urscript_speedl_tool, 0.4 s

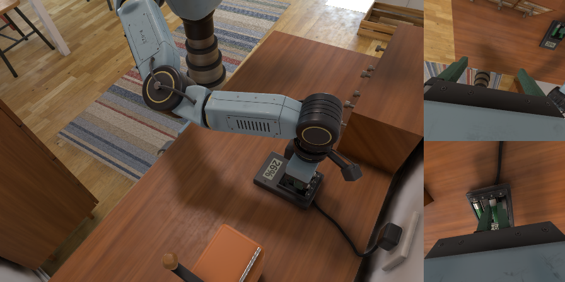R 140 590 323, 0 100 1, -56 1 -83, 14. L 223 300 675, 0 100 0, -57 0 -82, 110. Camera 640, -8 79 60, 99 11 0

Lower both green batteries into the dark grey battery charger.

speedl(in_tool([0.003, 0.000, -0.001, 0.00, 0.00, 0.00]), a=5) # right
rq_move(225) # right
speedl(in_tool([0.000, 0.000, 0.000, 0.00, 0.00, 0.00]), a=5) # left
rq_move(0) # left
